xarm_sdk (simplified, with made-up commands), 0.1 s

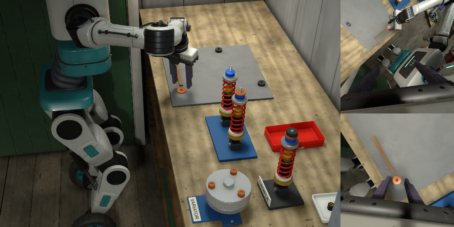R 394 -168 50, 9 10 -99, 75 -66 0, 52. L 276 92 466, -28 -31 -91, -51 -76 42, 128. Base. Camera 76 -1685 1124, 14 77 -62, 98 -18 -1
right.set_servo_cartesian([394.0, -167.7, 49.8, 180.0, -8.0, 48.9])
right.set_gripper_position(343)
left.set_servo_cartesian([276.2, 91.8, 466.4, 155.4, 2.9, -35.2])
left.set_gripper_position(850)
base.move(0.0, 0.0, 0.0)

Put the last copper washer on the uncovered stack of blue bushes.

right.set_servo_cartesian([394.0, -167.7, 45.8, 180.0, -8.0, 48.9])
